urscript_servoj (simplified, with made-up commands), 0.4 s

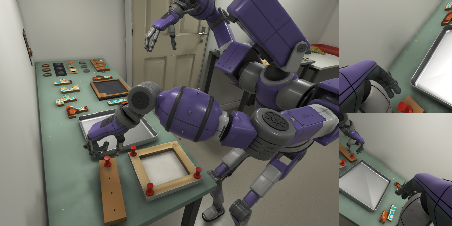R joints 71 126 -5 117 121 -70 20, 372 -362 278, 0 0 -100, 100 0 0, 96, tips 15 -12 123, 21 106 124, 4 106 125, -13 107 122. L joints 125 2 -78 50 70 -64 21, 698 -81 71, 0 0 -100, -88 48 0, 35, tips 15 -22 124, 24 -72 125, 6 -72 125, -10 -41 66. Torso joints 300. Base. Camera 794 345 481, -49 -69 -53, -85 52 10
right: servoj([1.2416, 2.1978, -0.0945, 2.0435, 2.1120, -1.2214, 0.3471])
right: rq_move(0)
right: set_thumb([0.015, -0.012, 0.123])
right: set_index([0.021, 0.106, 0.124])
right: set_middle([0.004, 0.106, 0.125])
right: set_ring([-0.013, 0.107, 0.122])
left: servoj([2.1790, 0.0304, -1.3675, 0.8748, 1.2169, -1.1198, 0.3698])
left: rq_move(162)
left: set_thumb([0.015, -0.022, 0.124])
left: set_index([0.024, -0.072, 0.125])
left: set_middle([0.006, -0.072, 0.125])
left: set_ring([-0.010, -0.041, 0.066])
set_torso([0.300])
set_base([0.000, 0.000, 0.0000])

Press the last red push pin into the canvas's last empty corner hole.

right: servoj([1.2424, 2.1966, -0.0979, 2.0474, 2.1093, -1.2189, 0.3491])
left: servoj([2.1400, 0.0344, -1.4115, 0.8764, 1.2114, -1.0629, 0.3837])
left: rq_move(196)
left: set_thumb([0.015, -0.027, 0.124])
left: set_index([0.024, -0.065, 0.125])
left: set_middle([0.006, -0.064, 0.125])
set_torso([0.301])
